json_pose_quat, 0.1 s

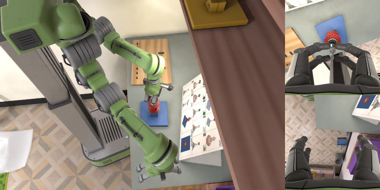R 192 -622 262, 0 0 -100, 98 -18 0, 126, tips 18 -74 147, 18 74 147, -18 74 147, -18 -74 147. L 323 -279 186, 0 1 -100, -70 -72 0, 9, tips 19 13 130, 18 -12 130, -18 -12 131, -18 13 130. Base. Camera 110 -768 1062, 16 51 -85, 92 -38 -5
{"right": {"position": [0.192, -0.622, 0.262], "rotation": [0.002, -0.770, -0.639, 0.001], "gripper": 0.126, "thumb": [0.018, -0.074, 0.147], "index": [0.018, 0.074, 0.147], "middle": [-0.018, 0.074, 0.147], "ring": [-0.018, -0.074, 0.147]}, "left": {"position": [0.323, -0.279, 0.186], "rotation": [0.003, -0.926, 0.377, 0.001], "gripper": 0.009, "thumb": [0.019, 0.013, 0.130], "index": [0.018, -0.012, 0.130], "middle": [-0.018, -0.012, 0.131], "ring": [-0.018, 0.013, 0.130]}, "base": [0.000, 0.000, 0.000]}

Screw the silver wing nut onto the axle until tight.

{"right": {"position": [0.192, -0.622, 0.263]}, "left": {"position": [0.324, -0.279, 0.184], "rotation": [-0.001, -0.837, 0.547, 0.001], "thumb": [0.019, 0.012, 0.130], "index": [0.018, -0.013, 0.130]}}
